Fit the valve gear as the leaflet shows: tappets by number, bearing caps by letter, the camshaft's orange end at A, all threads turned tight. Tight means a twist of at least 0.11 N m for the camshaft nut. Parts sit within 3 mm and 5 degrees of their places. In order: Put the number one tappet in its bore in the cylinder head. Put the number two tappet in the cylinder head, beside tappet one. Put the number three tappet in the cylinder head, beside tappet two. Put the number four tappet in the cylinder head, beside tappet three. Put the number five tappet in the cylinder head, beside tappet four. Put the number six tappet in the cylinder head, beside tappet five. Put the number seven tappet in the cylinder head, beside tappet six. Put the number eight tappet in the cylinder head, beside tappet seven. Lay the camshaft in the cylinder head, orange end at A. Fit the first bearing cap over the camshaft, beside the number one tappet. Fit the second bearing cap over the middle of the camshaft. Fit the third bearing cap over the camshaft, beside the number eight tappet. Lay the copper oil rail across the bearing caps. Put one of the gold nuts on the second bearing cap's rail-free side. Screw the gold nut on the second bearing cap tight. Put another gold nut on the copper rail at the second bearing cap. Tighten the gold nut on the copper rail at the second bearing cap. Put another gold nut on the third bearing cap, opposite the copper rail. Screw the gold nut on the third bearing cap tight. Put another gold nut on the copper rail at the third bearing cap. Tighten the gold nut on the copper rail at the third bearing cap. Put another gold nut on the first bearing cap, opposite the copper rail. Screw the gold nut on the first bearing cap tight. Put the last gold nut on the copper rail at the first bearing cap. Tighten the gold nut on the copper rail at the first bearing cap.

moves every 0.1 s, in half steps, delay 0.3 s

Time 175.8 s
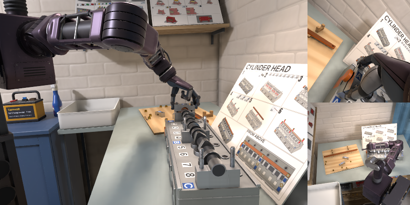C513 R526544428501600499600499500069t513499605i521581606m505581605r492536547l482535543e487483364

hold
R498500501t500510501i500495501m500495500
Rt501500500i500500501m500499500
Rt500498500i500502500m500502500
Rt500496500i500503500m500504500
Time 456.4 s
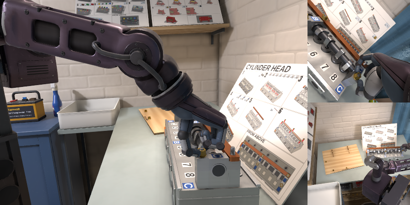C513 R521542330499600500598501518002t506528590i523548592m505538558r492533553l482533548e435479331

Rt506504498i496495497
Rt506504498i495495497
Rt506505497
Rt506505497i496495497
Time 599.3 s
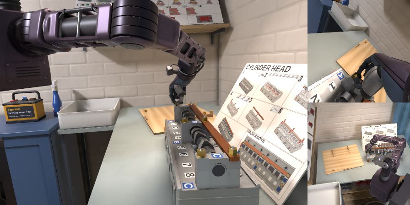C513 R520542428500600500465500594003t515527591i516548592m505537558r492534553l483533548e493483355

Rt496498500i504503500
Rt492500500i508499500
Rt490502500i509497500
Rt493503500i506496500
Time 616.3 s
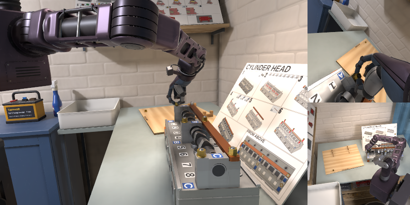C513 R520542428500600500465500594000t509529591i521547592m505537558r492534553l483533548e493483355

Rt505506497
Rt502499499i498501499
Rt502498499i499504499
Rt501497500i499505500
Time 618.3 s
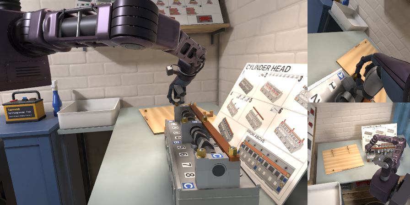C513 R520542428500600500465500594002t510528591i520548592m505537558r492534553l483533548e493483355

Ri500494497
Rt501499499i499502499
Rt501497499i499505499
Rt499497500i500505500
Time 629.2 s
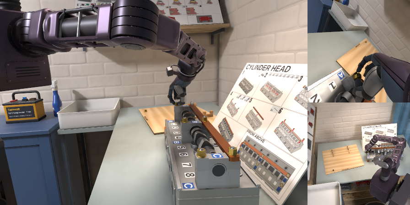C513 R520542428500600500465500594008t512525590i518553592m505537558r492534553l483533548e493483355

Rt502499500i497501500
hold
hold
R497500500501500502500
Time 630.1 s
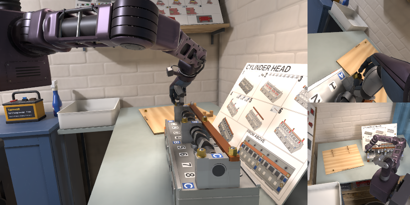C513 R520542428499600500465500594010t514523590i514555592m505537562r492534555l482533550e493483355

hold
Rt500504500i500495500
Rt500502500i501495500
Rt500497500i500499499
Rt500500499i501497498m500500499r500500499l500500499
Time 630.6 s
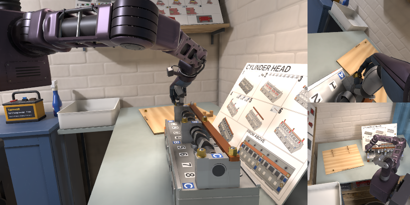C513 R520542427500600500465500594005t515527591i515552592m505537562r492534555l482533550e493483355

R498500501t500503498i500495497m500500497r500500497l500500498
Rt500503498i501495497
Rt500504499i501494498m500500497l500500498
Rt500504499m500500497r500500498l500500498
Rr500500498
Rm500500497r500500498l501500498
Rr500500498
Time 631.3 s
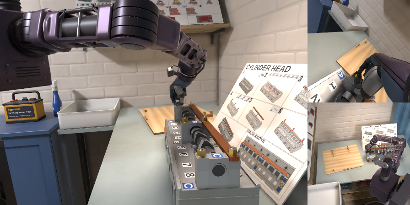C513 R520543428500600500465500594003t515527590i515549592m506537559r492534553l482533548e493483355

Rm500500498r500500498l500501498
Rm500500498r500500498l500500498
hold
Rm500501498r499501499l500501499
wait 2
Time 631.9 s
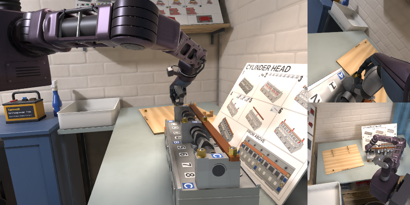C513 R520542428500600500465500594003t515527590i515549592m506537554r492534549l482534544e493483355

Rr500501499l500501499
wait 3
Rt500502499i500498499m500500501r500500501l500500501
Rt500497500i500504500m500500502r500499502
Rt499497500i501505500l500499502
Rt496498500i504503500m500500502r500499502
Rt492500500i507500500m500500502r500500502l501499502
Rt491501500i508497500
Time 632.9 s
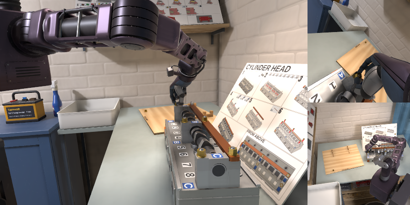C513 R520542428500600500465500594006t515526590i515551592m506538554r492535549l482535544e493483355

Rt494503500i506496500m500500502r500500502
Rt499504499i501495499l500500501
Rt504507499i497493498
Rt506508498i495492497
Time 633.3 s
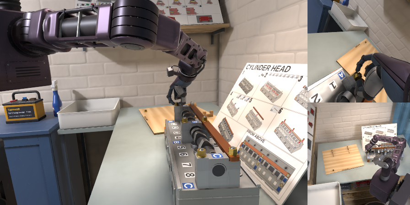C513 R520542428500600500465500594007t506526590i523552592m506538556r492534551l482534546e493483355

Rt506506499i496494498
Rm500500501
Rr500500501
Rt506505497i497495497
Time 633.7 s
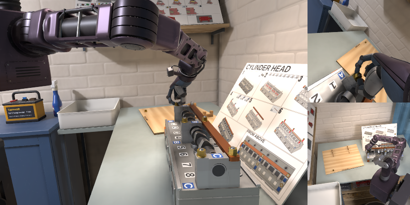C513 R520542428499600500465500594000t507530590i522547592m506538557r492534552l482534547e493483355

Rt506505497i496495497
Rt507505497
Rt506506497i496494497
Rt505507497i498494497
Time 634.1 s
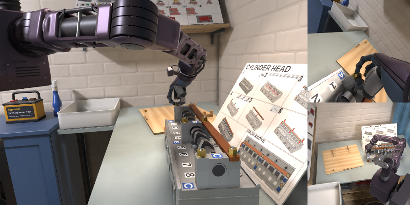C513 R520542428499600500465499594002t509529591i521548592m506538558r492534553l482534547e493483355

Rt504507497l500500501
Rt501499499i499501499
Rt501497499i499504499
Ri499505499
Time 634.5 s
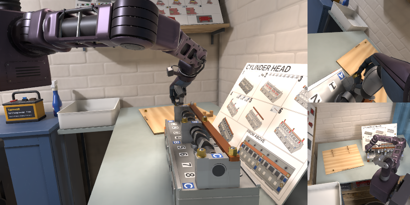C513 R520542428499600500465500594003t515528591i516549593m506538558r492534553l482534547e493483355

Rt498498500i502503500
Rt493499500i506501500
Rt490501500i509498500
Rt491502500i508496500
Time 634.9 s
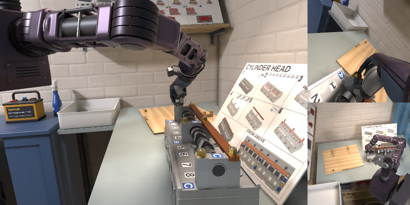C513 R520543428499600500465500594008t516525590i515553592m506538558r492534553l482534548e493483355

Rt496504500i504495500
Rt501506500i498493499
Rt505508499i495492498
Rt506506499i495493498
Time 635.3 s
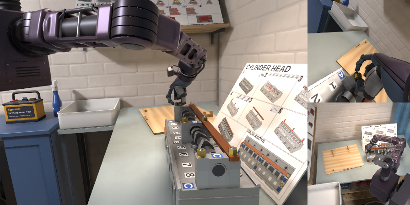C513 R520542428500600500465500594006t506526590i524551592m506538558r492534553l482534548e493483355

hold
Rt505505498
Ri498495497
Rt505506497
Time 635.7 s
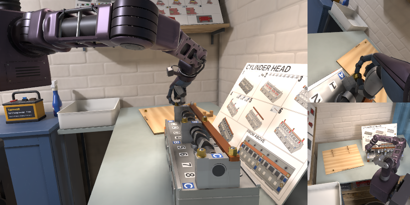C513 R520542427499600500465500594001t507529591i522547592m506538558r492534553l482534548e493483355

Ri497495496
hold
Rt505506497
Ri498494497
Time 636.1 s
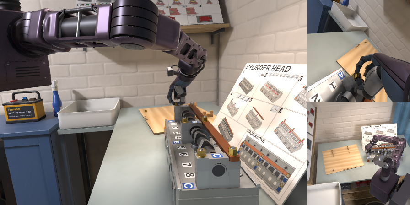C513 R520542428499600500465499594001t509529591i521547593m506538558r492534553l482534548e493483355

Rt503506497
Rt501503498i500497498
Rt498499499i501502499
Rt497497499i502504499
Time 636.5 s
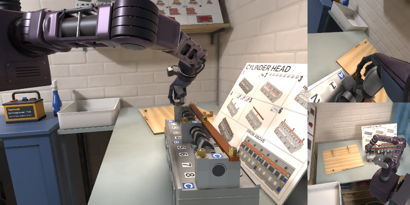C513 R520542428499600500465500594003t511528591i519549593m506538558r492534553l482534548e493483355

Rt499497500i501504500
Rt502498500i499503500
Rt504498500i496502500
Rt505499500i495501500
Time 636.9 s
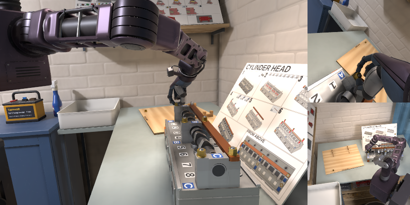C513 R520543428499600500465500594006t509526590i520551592m506538558r492534553l482534548e493483355

Rt499500500i501500500
Rt501499500i498501500m500499503r500500502l500500501
Rt501499500
Rt502498500i496502499m500499503
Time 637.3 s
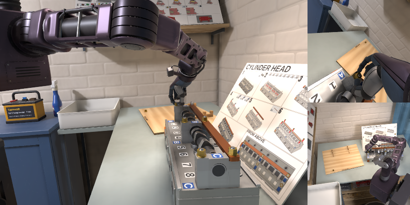C513 R520542428500600500465500594009t514524590i516554592m506538558r492534553l482534548e493483355

Rm500499502r500500501l501499502
Ri499501500r500500501
R498500501500490500500l500499501
R498500501500474500500
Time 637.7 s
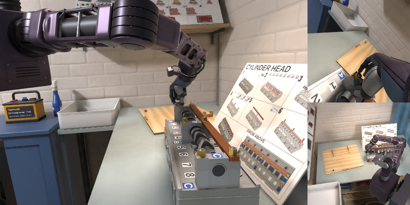C513 R520542428500600500465500594010t514523590i515555591m506537561r492534555l482534548e493483355

R497500503500466500500
R497500503500464500500
R497500500499464498500e513498525
R497498500499464498500
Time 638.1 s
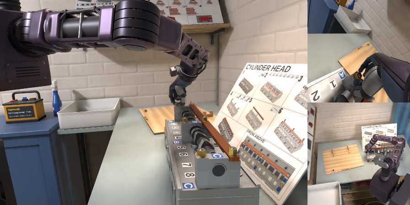C513 R520543428499600500454499589011t514523590i514556592m506536562r492534555l482533550e494484357

R498498501500464500500
R497500503500464500500
R497500503500476500500
R497500500499490498500
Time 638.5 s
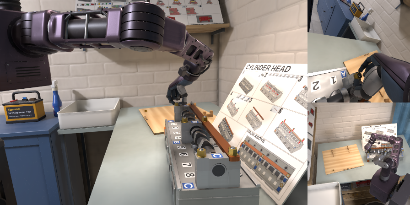C513 R520542428500600500433500574011t514523590i514556592m506536562r492534555l482533550e496484362

R497498500
hold
R498498501500500500500
hold
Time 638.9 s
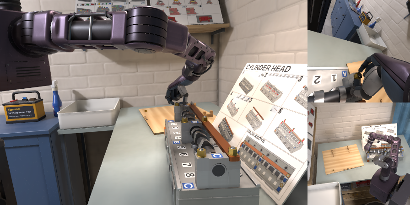C513 R520543428500600500423500564011t514523590i514556592m506536562r492534555l482533550e498485366

hold
Rt500505500i500495500
hold
Ri501495500
Ri501495500
Rt500497500i501495500
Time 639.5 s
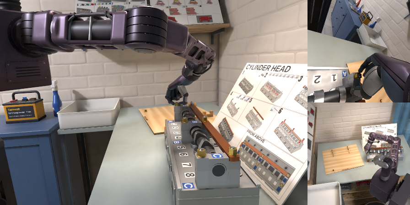C513 R520543428500600500423500564008t514525590i515554592m506536562r492534555l482533550e498485366

Rt500498500i500498499
Rt502509495i502490493m500500498r500500498l501500499
Rt503518490i504483487m500500497l501500498
R499500498500504500500t503521487i505480485r500500497
R499498498500514500500m500500497l501500498
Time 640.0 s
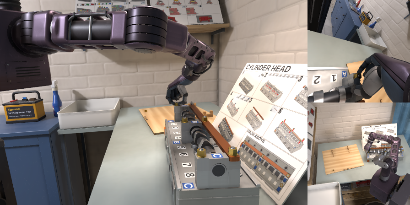C513 R520543428500600500423500564005t514525590i515550592m506536562r492534555l482533550e498485366

R499498498500524500500t503522487i505479484m500500497r500500498l500500498
R497500500500528500500r500500498
R497500500500528500500m500500497r500500498l500500498
R497500500500528500500t503521486i505478483r500500498
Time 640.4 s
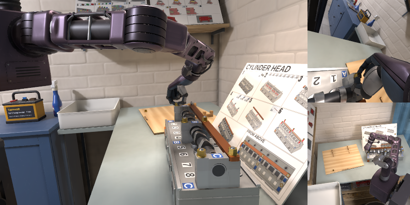C513 R520543428500600500427500568002t515528590i515549592m506536559r492534553l483533548e498485365

R497500500500528500500
R497500500500520500500m500500498r500500498l500501498
R499500498500514500500
R499500498500510500500
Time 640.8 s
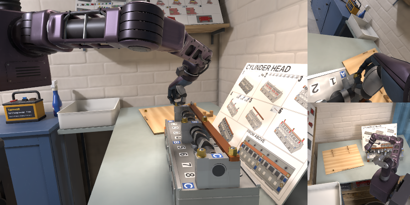C513 R520543428500600500442500582002t514528590i515549592m506536555r492534550l482533545e496484361

R499500498500510500500m500501499r500501499l500501499
R499500498500510500500
R497500500500512500500
R499500498500518500500
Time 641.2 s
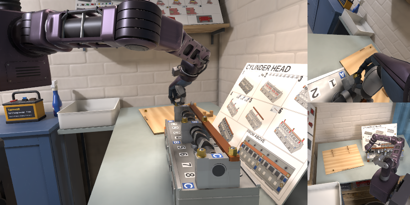C513 R520542428500600500451500587002t514528590i516549592m506536554r492534549l482534544e495484358

R499500498500522500500r499501499
R499500498500520500500
R499500498500514500500
R497500500500510500500
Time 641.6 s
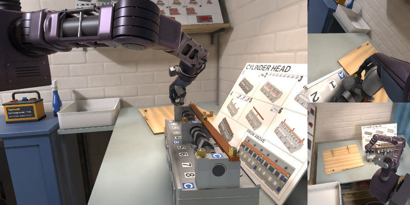C513 R520542428500600500461500592003t514528590i516549592m506537553r492535548l482535543e494483356

R497500500499510498500
R499500498499510498500
R499500498500512500500
R499500498500518500500
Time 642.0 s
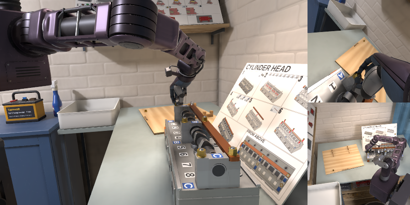C513 R520542428500600500470500595003t514528590i516549592m506537553r491535547l482535543e493483354

R499500498500526500500
R499500498500528500500
R499500498500528500500
R499500498500530500500
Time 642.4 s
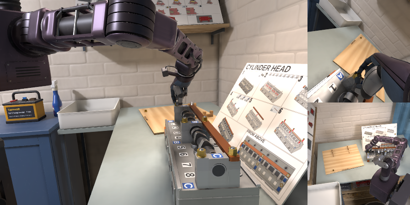C513 R520542428500600500481500598003t514528590i516549592m506537553r491535547l482535543e492482352

R499500498500530500500
R499500498500528500500
R499500498500528500500
R499500498500530500500
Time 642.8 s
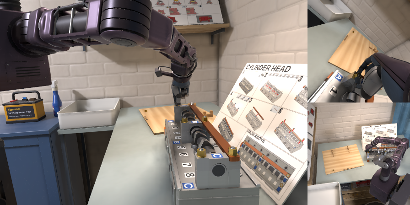C513 R520542428500600500502500600003t514528590i516549592m506537553r491535547l482535543e490481350

R499500498500528500500
R499500498500520500500
R499500498500514500500
R499500498499510498500
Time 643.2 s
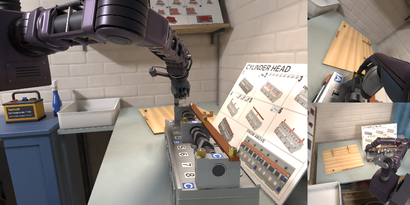C513 R520543428500600501522499598002t514528590i516549592m506537553r491535547l482535543e488481347

R499500498499510498500
R499500498500510500500
R499500498500512500500
R499500498498518501500
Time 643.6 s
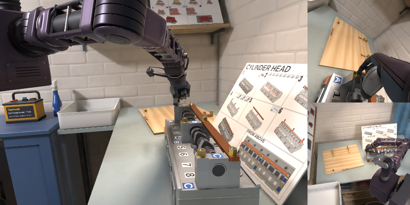C513 R520543428501600501531499595002t514528590i516549592m506537553r491535547l482535543e488480347

R499500498498526501500
R499500498500530500500
R499500498500530500500
R499500498500530500500
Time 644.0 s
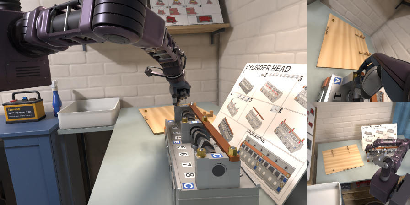C513 R520543427500600500541500591003t514528590i516549592m506537553r491535547l482535543e487480346

R499500498500530500500
R499500498500528500500
R499500498500528500500
R499500498499530498500
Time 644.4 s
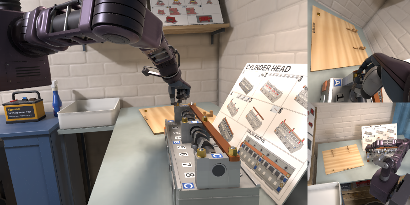C513 R520543427500600501560499580003t514528590i516549592m506537553r491535547l482535543e487480346

R499500498497530500500
R499500498498530501500
R499500498500528500500
R499500498500528500500
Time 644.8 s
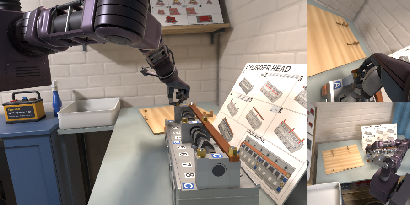C513 R520543427501600500575499566003t515528590i516549592m506537553r491535547l482535543e488481347

R499500498500530500500
R499500498500530500500
R497500497500528500500
R497500497500528500500
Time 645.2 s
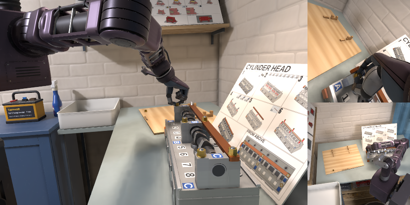C513 R520543427500600500587500550003t514528590i516549592m506537553r491535547l482535543e490482350

R497500497500530500500
R497500497500530500500
R497500497498526501500e511500517
hold
